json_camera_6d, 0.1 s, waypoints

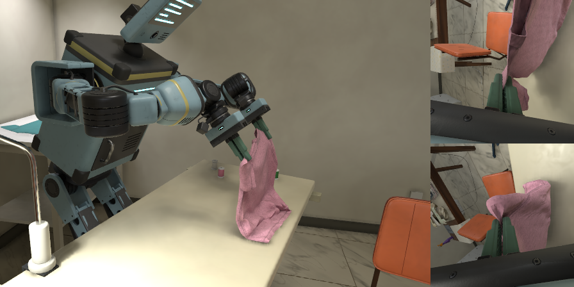R 85 41 990, 55 83 -1, -74 50 46, 4. L 175 -23 1195, 50 85 -15, -74 51 44, 3. Base. Camera 1303, 5 -96 -27
{"right": {"position": [0.085, 0.041, 0.990], "rotation": [-0.387, 0.243, -0.889, -0.739, 0.495, 0.457], "gripper": 0.004}, "left": {"position": [0.175, -0.023, 1.195], "rotation": [-0.454, 0.114, -0.884, -0.739, 0.506, 0.445], "gripper": 0.003}, "base": [0.000, 0.000, 0.000]}

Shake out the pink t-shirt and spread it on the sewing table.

{"right": {"position": [0.060, 0.056, 1.004], "rotation": [-0.379, 0.236, -0.895, -0.761, 0.471, 0.447], "gripper": 0.000}, "left": {"position": [0.151, -0.005, 1.210], "rotation": [-0.440, 0.105, -0.892, -0.771, 0.466, 0.435], "gripper": 0.000}, "base": [0.000, 0.000, 0.000]}
